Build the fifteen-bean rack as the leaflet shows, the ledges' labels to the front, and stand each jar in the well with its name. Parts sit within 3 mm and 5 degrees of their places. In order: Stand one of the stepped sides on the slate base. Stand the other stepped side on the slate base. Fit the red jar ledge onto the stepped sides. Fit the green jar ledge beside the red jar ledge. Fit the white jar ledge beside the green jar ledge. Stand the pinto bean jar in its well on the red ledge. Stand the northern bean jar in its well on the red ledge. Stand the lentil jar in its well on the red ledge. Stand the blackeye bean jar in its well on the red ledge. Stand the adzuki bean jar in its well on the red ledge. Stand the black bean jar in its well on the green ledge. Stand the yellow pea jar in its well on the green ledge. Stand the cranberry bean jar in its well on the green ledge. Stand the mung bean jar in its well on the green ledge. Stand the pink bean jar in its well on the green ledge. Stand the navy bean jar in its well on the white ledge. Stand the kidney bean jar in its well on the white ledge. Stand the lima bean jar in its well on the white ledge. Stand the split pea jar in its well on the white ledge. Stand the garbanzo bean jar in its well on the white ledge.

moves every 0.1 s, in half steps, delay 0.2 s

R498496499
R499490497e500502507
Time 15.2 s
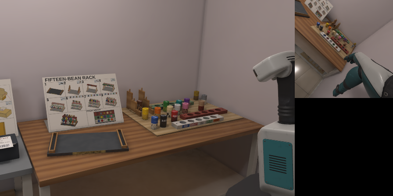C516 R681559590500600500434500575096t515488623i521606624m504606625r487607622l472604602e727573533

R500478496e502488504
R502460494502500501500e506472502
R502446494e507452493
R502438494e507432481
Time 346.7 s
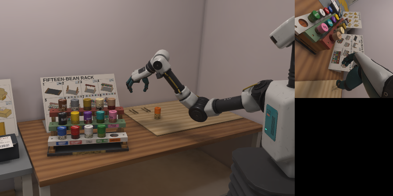C516 R494591616499589546400500497056t515512624i524582625m506583625r490541566l479539560e572603579

R559492593503540500500
R561492591501542501500
R561496591500542500500
R559504593501542499500
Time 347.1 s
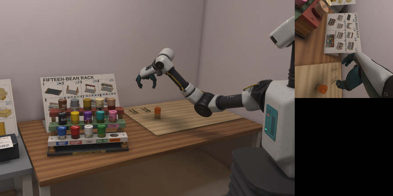C516 R507591636512588545403500526056t515512624i524582625m506583625r490541566l479539560e579599587

R557518587501538499500
R546550567503530500500
R533582549501522501500
R518604524501512501500
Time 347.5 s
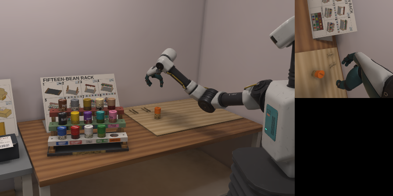C516 R518596653524588540414501551056t515512624i524582625m506583625r490541566l479539560e586596592

R510608507
R503590497
R501566496
R501534496
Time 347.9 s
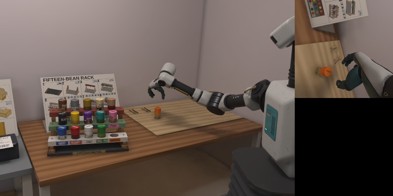C516 R520617657526588539417500555056t515512624i524582625m506583625r490541566l479539560e596602594

hold
hold
hold
R503512497
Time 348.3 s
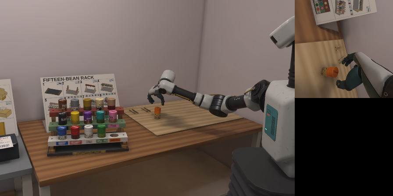C516 R520622657526588540417500555056t515512624i524582625m506583625r490541566l479539560e598603594

R503528497
R504542496
R506544497t500505500i500495500m500495500
R506534497
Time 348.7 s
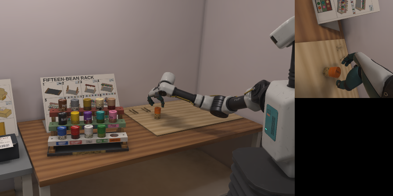C516 R520627657526588540417500555056t515512624i524582625m506583625r490541566l479539560e599605593

R503520497t500505500i500495500m500495500
Rt500504500i500495500m500495500
Rt500504500m500495500
R503496497500500500500t500504500i500496500m500495500
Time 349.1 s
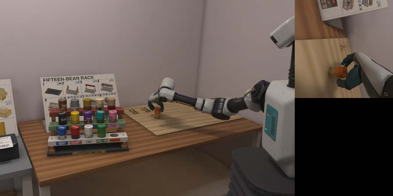C516 R520633657526588539417500555044t515517624i524576625m506577625r490541566l479539560e600607592

Rt500504500i500496500m500495500
Rt500504500i500496500m500495500
Rt500504500i500496500m500495500
Rt500499500i500496501m500500499
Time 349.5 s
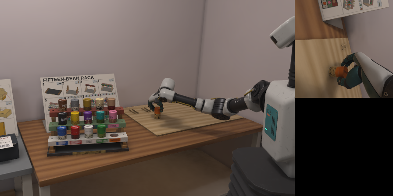C516 R520633657526588539417500555035t515521625i524571625m506571626r490541566l479539560e600607592

Rt500504499i499500500m500498499
Rt500511498i499497499m500495498r500500498l500501498
Rt501517496i499495498m500492498r500500497l501500497
Rt501513498i500495499m500493499
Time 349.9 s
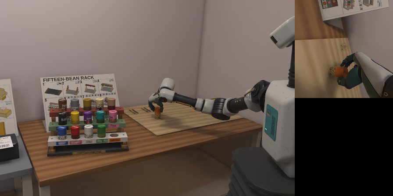C516 R520633657526588539417500555034t515521624i524570625m506570625r490541565l479539559e600607592

R501484499i499495499m500493498r500500497l501500497
R501464499t501513498i499494499m500492498r500500497
R503432497t500513497l500500498
R503402497r500500497l500500498
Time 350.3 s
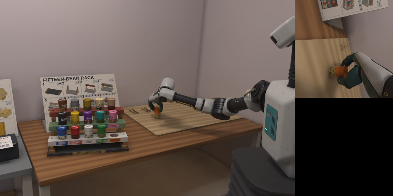C516 R520631657526588539417500555032t516522624i524570625m506570626r490540561l479539555e600606593

R503384497t500515496i499493498m499491497l500500498
R503378497t501517496r500501497l500501498
R503374497i499492498l500501498
R501376496t501517496
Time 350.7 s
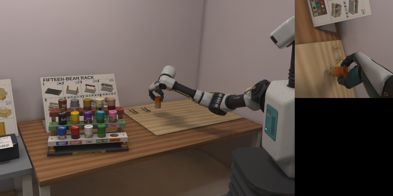C516 R520610657526588539417500555032t515523624i524569625m506569625r490541558l479540553e594599594

R490400473499490499500r499501499l500501499
R474440439500474500500
R462474415500464500500
R459490406500460500500r500501499l500501499
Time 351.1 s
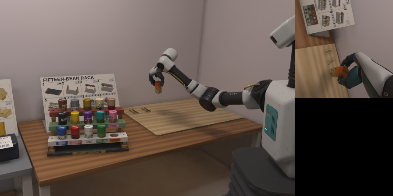C516 R517591651523588541412500548031t515523624i524569625m505569625r490542557l478541552e584594591

R456496406500458500500
R456500406500458500500
R455498405500458500500
R456496406499458501500
